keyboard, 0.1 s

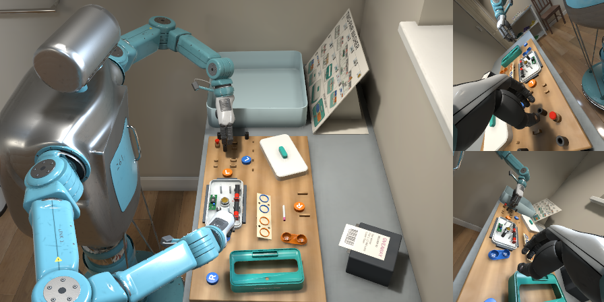R -59 937 692, 2 97 25, 47 -23 86, 19, tips 15 30 124, 24 64 125, 6 64 126. L -54 985 1128, 0 100 0, -21 0 98, 24, tips 15 -27 125, 24 -66 125, 6 -66 125. Base. Camera 1067, -3 68 73, 100 5 0

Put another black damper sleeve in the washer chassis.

L> a1 f9
